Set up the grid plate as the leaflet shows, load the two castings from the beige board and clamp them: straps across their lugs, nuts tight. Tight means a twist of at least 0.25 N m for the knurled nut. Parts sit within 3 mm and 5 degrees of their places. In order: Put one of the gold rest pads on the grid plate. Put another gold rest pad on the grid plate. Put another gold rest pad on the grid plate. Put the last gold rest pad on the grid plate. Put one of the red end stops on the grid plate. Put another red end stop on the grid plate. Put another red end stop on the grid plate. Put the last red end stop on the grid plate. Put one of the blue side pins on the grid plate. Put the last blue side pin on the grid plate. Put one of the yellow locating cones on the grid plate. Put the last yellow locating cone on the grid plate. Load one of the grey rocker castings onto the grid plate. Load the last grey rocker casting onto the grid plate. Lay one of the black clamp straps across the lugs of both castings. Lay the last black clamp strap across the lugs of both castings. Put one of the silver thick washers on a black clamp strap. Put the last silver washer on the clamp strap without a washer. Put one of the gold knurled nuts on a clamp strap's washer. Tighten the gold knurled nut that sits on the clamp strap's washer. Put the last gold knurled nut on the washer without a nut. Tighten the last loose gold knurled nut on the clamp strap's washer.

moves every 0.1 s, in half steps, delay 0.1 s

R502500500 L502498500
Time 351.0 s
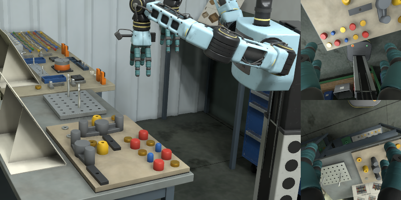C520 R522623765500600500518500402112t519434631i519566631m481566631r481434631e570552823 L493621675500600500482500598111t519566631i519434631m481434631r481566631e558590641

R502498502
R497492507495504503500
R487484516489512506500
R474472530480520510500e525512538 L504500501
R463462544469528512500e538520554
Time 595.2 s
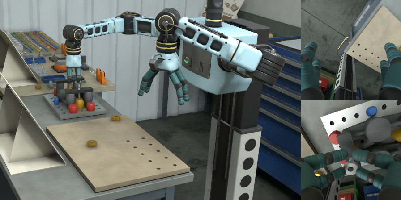C520 R422671768501600500480500598005t518489606i519510605m481516608r481483609e479613819 L512621606500600500411500547111t519566631i519434631m481434631r481566631e583594599

hold
hold
R503498499
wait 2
R504500500
R506502501
R506504501
R506508501
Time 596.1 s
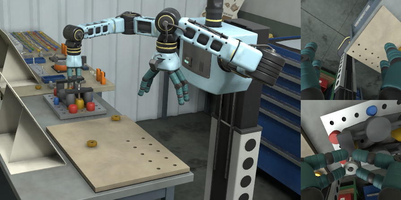C520 R423671768500600500480500598005t518489606i519510605m481516608r481483609e480613819 L512621606500600500411500547111t519566631i519434631m481434631r481566631e583594599

R505520503
R504530502
R504536502
R503536499m500493497
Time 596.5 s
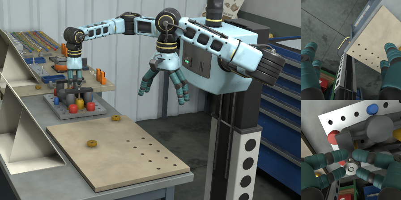C520 R423675768501600500480500598005t518489606i519510605m481516608r481484609e480613819 L512621606500600500411500547111t519566631i519434631m481434631r481566631e583594599

R503524499
hold
Rm500493496
hold
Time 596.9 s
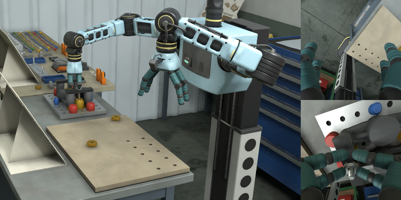C520 R423678768501600500480500598005t518489606i519510605m481516609r481484609e480614819 L512621606500600500411500547111t519566631i519434631m481434631r481566631e583594599

hold
hold
R503500499500498500500t500495502i500505502m500498498r500502498
Rt500489503i500512504m500505500r500494500
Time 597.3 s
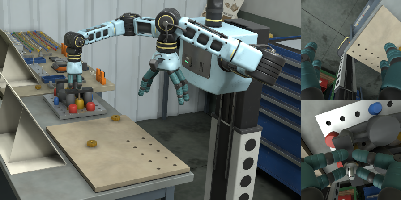C520 R423678768501600500480500598007t518488607i519510606m481516609r481484609e480614819 L512621606500600500411500547111t519566631i519434631m481434631r481566631e583594599

Rt500486504i500515505m500509501r500490502
R502498501t500490502i500512503m500509501
R502494501m500506501r500494501
R502478501
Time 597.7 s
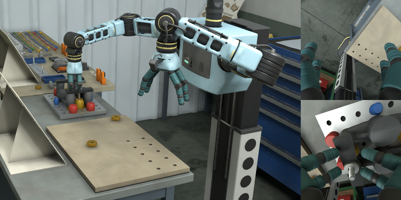C520 R423678768501600500479500598033t518475610i519524610m481524610r481476610e480614819 L512621606500600500411500547111t519566631i519434631m481434631r481566631e583594599

R508460498499502502500r500499500
R533446481
R563446464
R594466444500498500500
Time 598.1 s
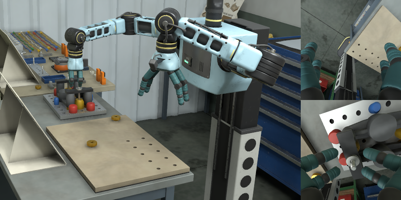C520 R426672766500600500480500598036t518474610i519526610m481526610r481474610e481613820 L512621606500600500411500547111t519566631i519434631m481434631r481566631e583594599

R614492432501496498500
R627520426501494498500
R631538423499492497500
R632548424499490497500
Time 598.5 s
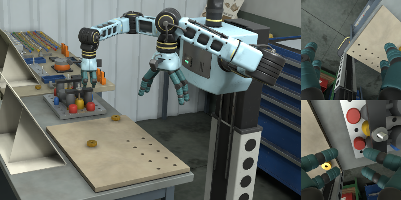C520 R444672755499600501478499598036t518474610i519526610m481526610r481474610e482613821 L512621606500600500411500547111t519566631i519434631m481434631r481566631e583594599

R632554426499490497500e478516477
R622556430499492497500
R610556437498492499500
R582552454
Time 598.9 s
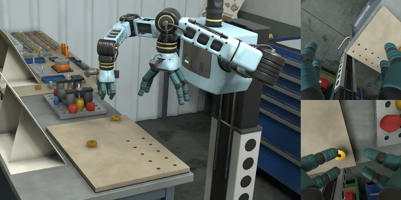C520 R462681744500600501473499596036t518474610i519526610m481526610r481474610e479616818 L512621606500600500411500547111t519566631i519434631m481434631r481566631e583594599

R555548471
R531532485
R515520494
R505506498498500499500
